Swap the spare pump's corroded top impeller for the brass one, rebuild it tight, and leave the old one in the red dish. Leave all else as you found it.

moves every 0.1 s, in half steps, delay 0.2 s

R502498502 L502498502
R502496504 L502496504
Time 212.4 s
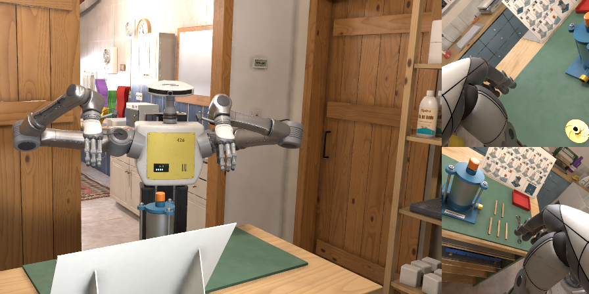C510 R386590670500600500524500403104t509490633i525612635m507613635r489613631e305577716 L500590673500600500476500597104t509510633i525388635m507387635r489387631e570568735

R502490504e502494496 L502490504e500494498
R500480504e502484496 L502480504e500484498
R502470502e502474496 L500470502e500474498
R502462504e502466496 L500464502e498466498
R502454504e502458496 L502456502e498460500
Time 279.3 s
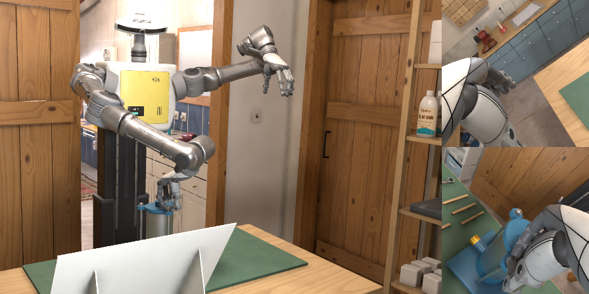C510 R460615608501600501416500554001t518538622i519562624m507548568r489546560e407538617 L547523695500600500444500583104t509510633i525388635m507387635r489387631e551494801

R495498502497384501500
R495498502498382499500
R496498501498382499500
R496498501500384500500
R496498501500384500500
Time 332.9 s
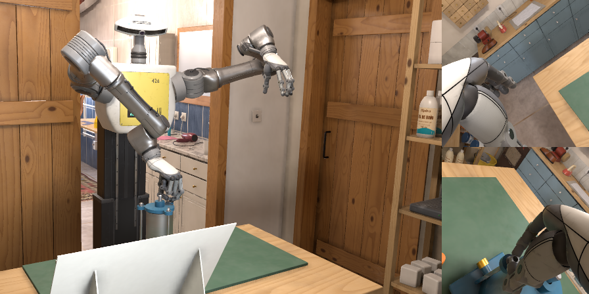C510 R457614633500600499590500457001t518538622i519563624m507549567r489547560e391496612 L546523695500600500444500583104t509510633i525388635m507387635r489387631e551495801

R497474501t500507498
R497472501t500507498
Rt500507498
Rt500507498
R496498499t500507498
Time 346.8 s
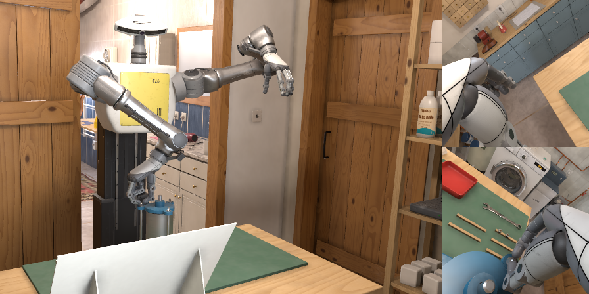C510 R436614619500600499419500441000t518539622i519562622m507549567r489546560e395514611 L546523695500600500444500583104t509510633i525388635m507387635r489387631e551495801

R496506499500390500500t507520490e475456500
R496506499500388500500t506521490
R499506497499388502500t506520490i501485493
R499506497499390502500t506520490
R498506499502390501500t507520490e415480493
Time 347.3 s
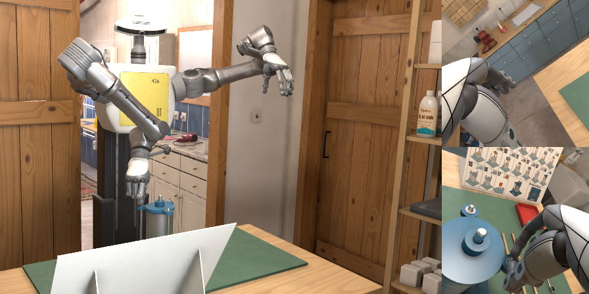C510 R436614619501600500505500400000t518539622i521562623m507549567r489546560e389502611 L546523695500600500444500583104t509510633i525388635m507387635r489387631e551496801

R498506499502390501500t507521491i502485494e385502489
R498508499500390500500t507521490e380516491
R498506499500416500500t507521490e420514497
R497506501501458498500t507521490i500485493
Rt507520490
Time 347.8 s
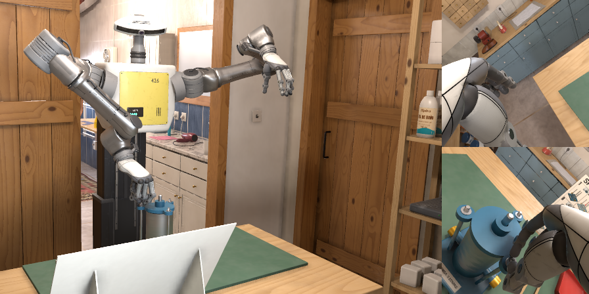C510 R436614618500600500585500448000t518539622i523561623m507549567r489546560e365497609 L546523695500600500444500583104t509510633i525388635m507387635r489387631e551495801

Rt507520490i497484492
R499498502t507520491i494484491
Rt501517494i493489493
Rt501516494i495487491
Rt502516493i501484489
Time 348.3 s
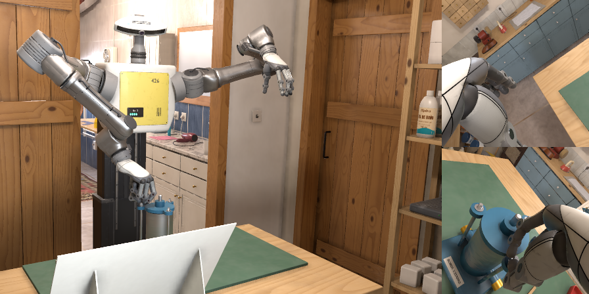C510 R436614620500600501590500457000t518542621i524559624m507549567r489546560e360498609 L546523695500600500444500583104t509510633i525388635m507387635r489387631e551495801

Rt502517493
Rt502518492
Rt502517492
Rt502517492
R491502482498508499500t501510496i502491495
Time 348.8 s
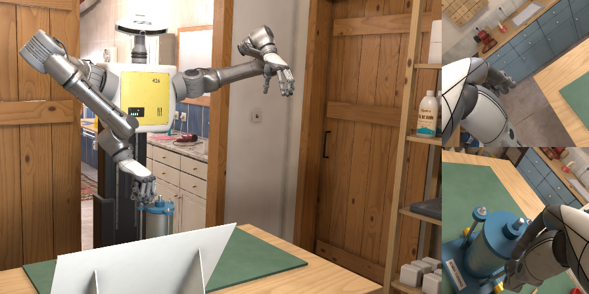C510 R437614620500600501590500457000t518541622i519560623m507549567r489546560e361498609 L547523695500600500444500583104t509510633i525388635m507387635r489387631e551495800

R491506484497522501500t500501500i500499500e485528495
R491508484497548501500t500499500i500501500
R490508486498578499500
R490506492500600500500t500500499i500500499
R493502502500608500500e571554491
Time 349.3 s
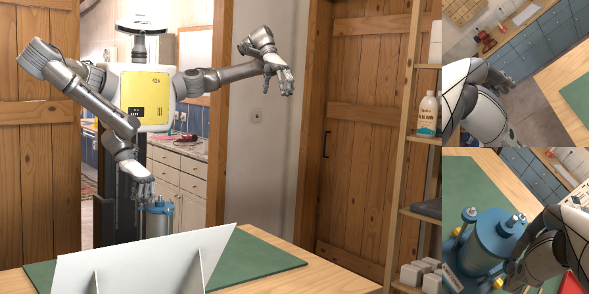C510 R436615619500600500578500437001t518538623i519562624m507549567r489546560e359503608 L547523695500600500444500583104t509510633i525388635m507387635r489387631e551495800

R498500506497610501500t500498499i500503499e595542495
R502500507497610501500t499496500i499506500m500499505r500498505
R502500507499610502500t499496500i499506500m500498508r500497507
R499500504499610502500i499503500m500498508r500497507
R497498503499610502500t500500501m500500507r500499506
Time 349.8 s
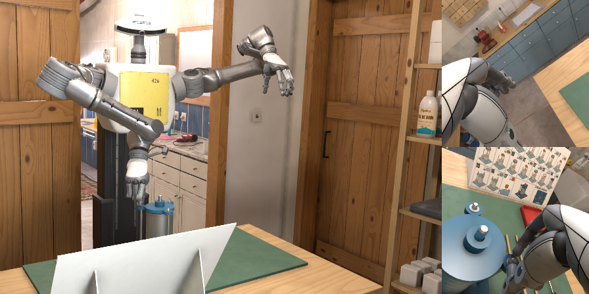C510 R436615619501600501492501400007t517534622i518567623m507548570r489545563e374516607 L547523695500600500444500583104t509510633i525388635m507387635r489387631e551495801

R497498503501608503500t500501500i500499500m500500505r500500504e555530511
R497498503501608503500m500500502e554504510
R501496503499610502500m500500502r500500502e543496509
R502496501499610502500r500500501
R502498501500610500500e499530502
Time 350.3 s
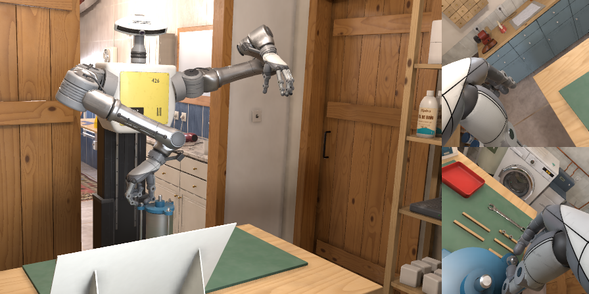C510 R436615619501600500413501450008t517534622i518568624m507546579r489543570e387525609 L546523695500600500444500583104t509510633i525388635m507387635r489387631e551495801

R499500497501610498500
R501504492501610498500t499496501
R502506494504610501500
R501504498502610501500
R497500501501610498500
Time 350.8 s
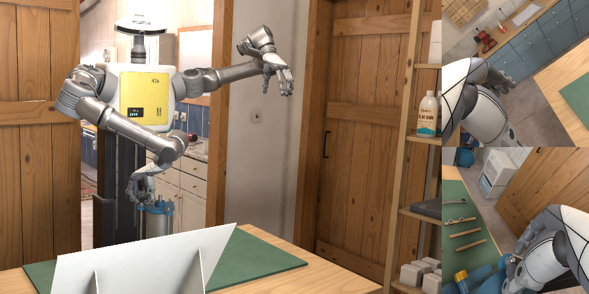C510 R437615619500600499410501544007t517534622i518568624m507547580r489543571e386531609 L546523695500600500444500583104t509510633i525388635m507387635r489387631e551495801

R495498502501610498500
R494498500501610498500t500501500
R495500496501610498500
R495500496501610496500
R497500497501610496500
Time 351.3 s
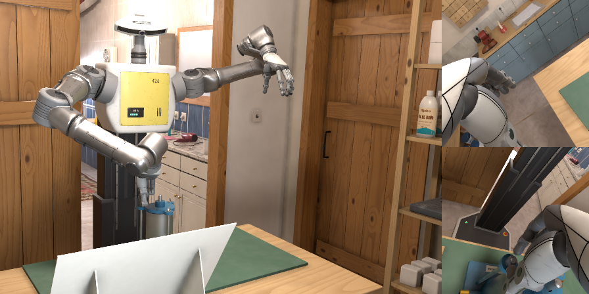C510 R437615619499600499487501599008t517533622i518568624m507547580r489543571e369539608 L546523695500600500444500583104t509510633i525388635m507387635r489387631e550495801

R496498499501610498500
R496498501501610498500
R496496501499590496500
R496496501499550496500
hold
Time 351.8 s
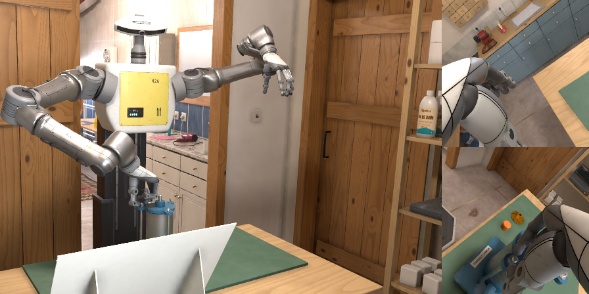C510 R437616618498600500574501567007t517534622i518568624m507547580r489543571e344538611 L546523695500600500444500583104t509510633i525388635m507387635r489387631e551495801

hold
R500500500501500498500
hold
hold
hold
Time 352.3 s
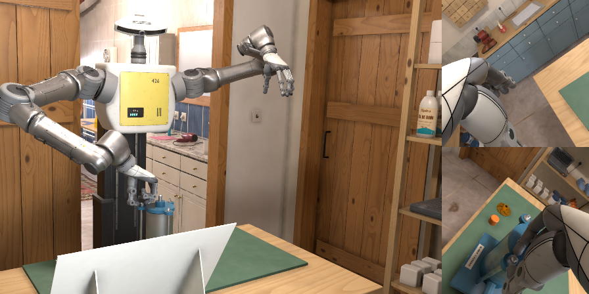C510 R437616618500600500583500556007t517534622i518568624m507547580r489543571e338536612 L547523694500600500444500583104t509510633i525388635m507387635r489387631e551495801

R499498504
R499498504
hold
hold
hold
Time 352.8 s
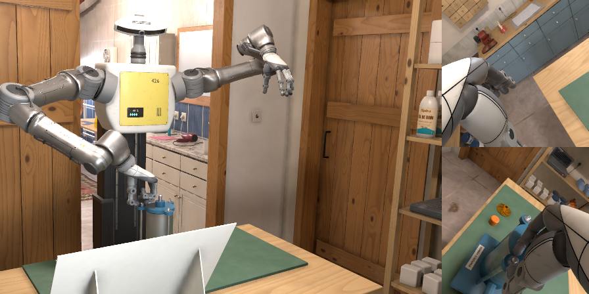C510 R436615618500600500583500556007t517534622i518568624m507547580r489543571e338537612 L546523695500600500444500583104t509510633i525388635m507387635r489387631e551495801

Rt500501500i500499500
Rt501505500i501495500
hold
Rt501505500i501495500
R500498500t500501499i500499499
Rt500505498i500496498m500500499r500501499
Rt501508497i501493496m500500496r500500497
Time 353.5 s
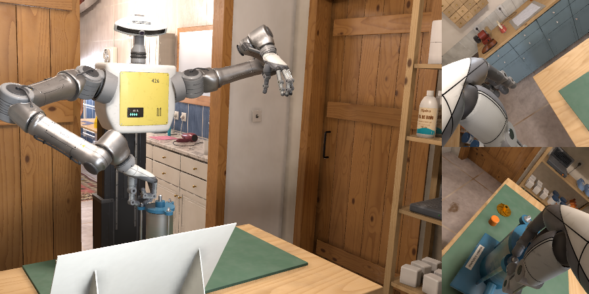C510 R436615618500600500583500556002t517537623i519565624m507547580r489543571e338536612 L546523695500600500444500583104t509510633i525388635m507387635r489387631e551495801

Rt501509497i502492496r500500497
R497498501500498500500t500507498i501493497m500500496r500500497
R497498501500480500500t500504499i500496499m500500497r500500497
R497500503500454500500t500503499i500497499m500500497r500500497
R499500502500424500500t500503499m500500497r500500497
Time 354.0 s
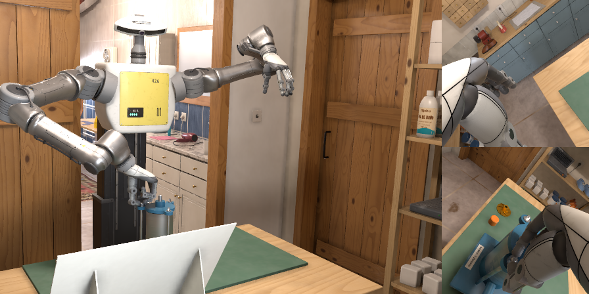C510 R436615618500600500582500557001t518539622i519564623m507547576r489543568e338536612 L546523694500600500444500583104t509510633i525388635m507387635r489387631e551495801

R501500503499400502500t500504499i501495498m500500497r500501497
R501500503499386502500t500505499i501494498m500500497r500501497
R501500503499384502500t500505498m500501497
R501500504499384502500t500506498i501493497r500501498
R501500504497384501500t500507498i501492497m500501498r500501498
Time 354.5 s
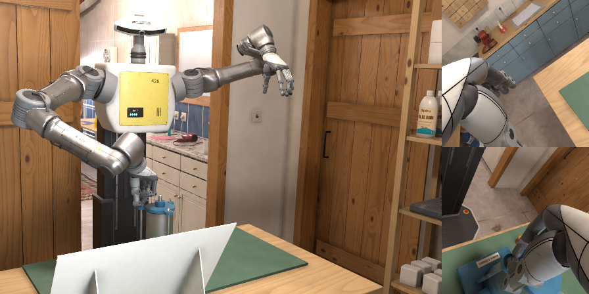C510 R437615618501600500525500597000t518539622i519564623m507547571r489544563e354541609 L546523694500600500444500583104t509510633i525388635m507387635r489387631e551495801

R499498504497382501500t500507498
R497498503497382503500t500507498m500501499r500501499
R497500503497384503500t500507498
R497500503497384503500t500507498
R497500503497382501500t500507498
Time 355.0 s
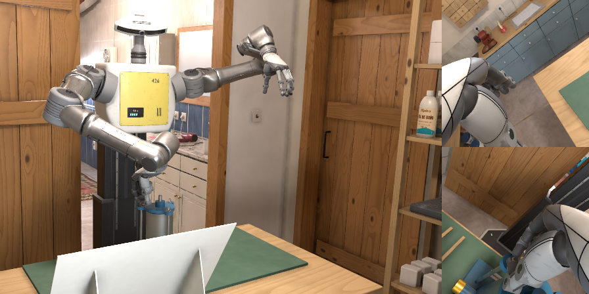C510 R437615619502600501437501577000t518539622i519563623m507548568r489545561e378537608 L546523695500600500444500583104t509510633i525388635m507387635r489387631e551495801

R496500501497382501500t500507498r500501500
R496500501497384501500t500506498
R496500501497384501500t500507498
R496500501497384501500t500507498e505446498
R496500499498384499500t500507498
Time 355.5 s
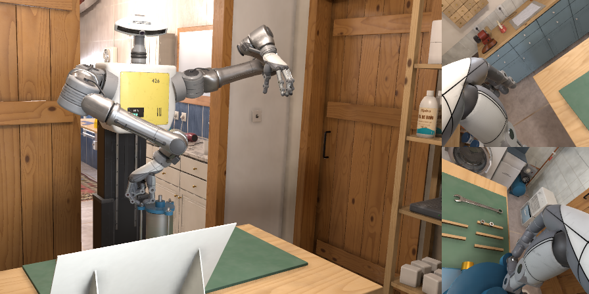C510 R436615619501600501403501474000t518540622i519563623m507549568r489547560e388527609 L546523695500600500444500583104t509510633i525388635m507387635r489387631e551495801

R496500499500384500500t500507497
R496500499500384500500t500507497
R496500499498384499500t500507498
R497500497498384499500t500507498
R499500497500384500500t500507498e426448499
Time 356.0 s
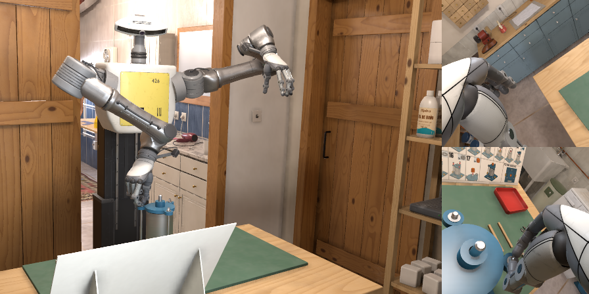C510 R436615619500600500475500403001t518539622i519563623m507549568r489547560e384514608 L546523695500600500444500583104t509510633i525388635m507387635r489387631e551495801

R499500497501384498500t500507498e428444504
R498500499503386499500t500508498e430452507
R496500499503392499500t500508498e423474507
R496500499501428498500t500508498e446494504
R496498499501470496500t500508498
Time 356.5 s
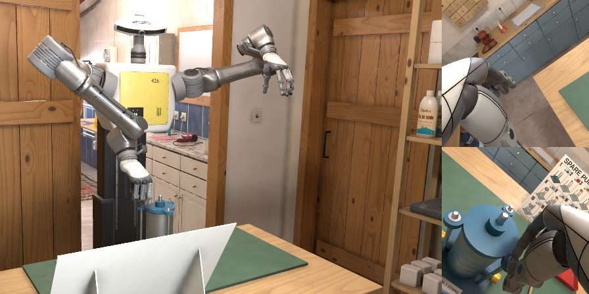C510 R436615618499600500572500430001t518539622i519563623m507549568r489547560e366500608 L546523695500600500444500583104t509510633i525388635m507387635r489387631e551495801

R498500499t500507498
Rt500507497
R498500499500504500500t500506498i501494497
R498502499500516500500t500502499i501498499
R498502499501534498500t500500501i500501500
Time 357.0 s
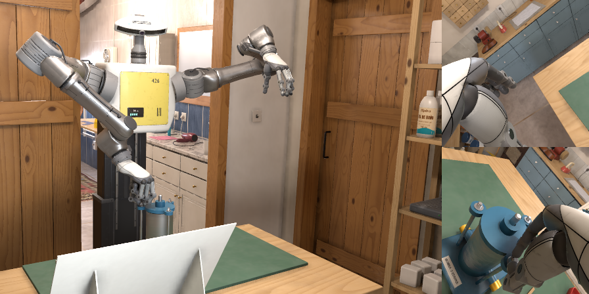C510 R436615618500600500591500458000t518539622i519563623m507549568r489547560e359499609 L546523695500600500444500583104t509510633i525388635m507387635r489387631e551495801

R497502501503564499500t500499500
R497500501502592501500e538554490
R497500501500608500500t500499500i500501500
R499500504498612499500t500498500i500503500
R500500506497610501500t500498500e588554497
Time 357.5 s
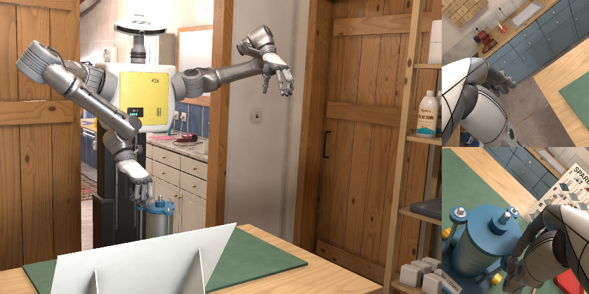C510 R436615618500600501566501425003t517537622i519565623m507549568r489547560e361506608 L546523695500600500444500583104t509510633i525388635m507387635r489387631e551495801

R500500506499610502500
R501500504499610502500
R499500504499610502500t500499500m500499505r500498505
R499498504499612502500m500499506r500497507
R496498505501612503500i499500500m499500506r500497507e557518512
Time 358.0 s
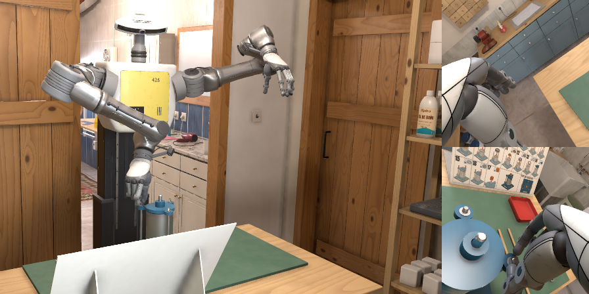C510 R436615619501600500474501403007t517535622i519567623m507549568r489547560e378520607 L547523695500600500444500583104t509510633i525388635m507387635r489387631e551494801

R497498503501610503500m499500506r500499506e552496510
R502494501499610502500m500499506e532502507
R501496503500610500500r500500503e511516504
R499498502500610500500m500500502
R499500496500612500500m500500501
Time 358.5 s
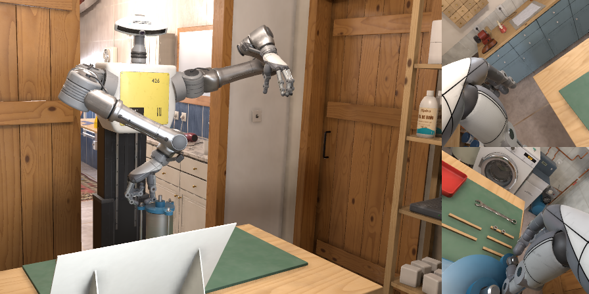C510 R436615619500600500409500459008t517534622i518568624m507548576r489544569e389526609 L547523695500600500444500583104t509510633i525388635m507387635r489387631e551495801

R502504494503612499500t499496501e465536496
R501504496503612499500
R500502500503612499500t500499500
R497498501503612499500
R496498501501610498500e415534500
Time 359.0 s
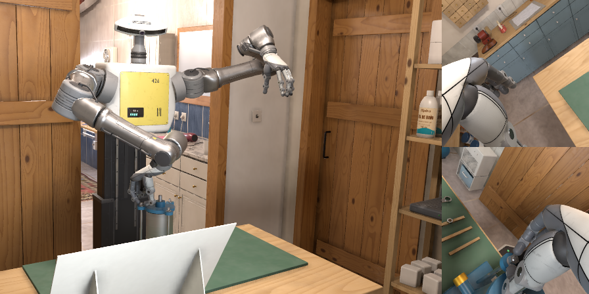C510 R437615619500600499421501561008t517533623i518568624m507547580r489544571e383533608 L547523694500600500444500583104t509510633i525388635m507387635r489387631e551495801

R494498498501610498500
R494498498503610499500
R497498497503612499500
R498498499501612498500
R496496499501612498500
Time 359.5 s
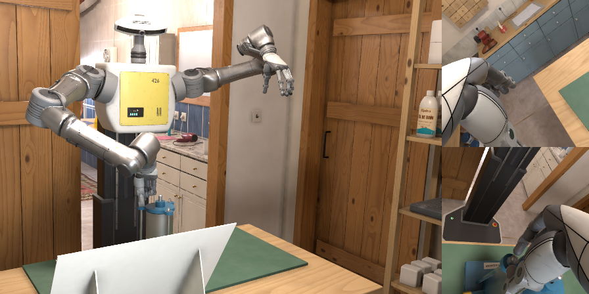C510 R437616619499600499506501600008t517533622i518568624m507547580r489544571e361539608 L546523695500600500444500583104t509510633i525388635m507387635r489387631e550495801

R496496501501606496500
R497496501502572494500
hold
R500498500
hold
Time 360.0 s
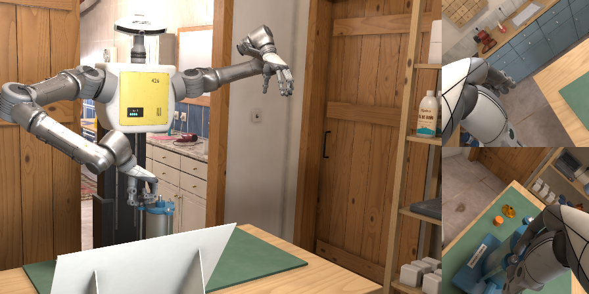C510 R436615618499600499581501559008t517533622i518568624m507547580r489544571e339536612 L546523695500600500444500583104t509510633i525388635m507387635r489387631e551495801

R499498502500502500500
R497498503
Rt500503500i500497500
R497498501t501505500i501495500
hold
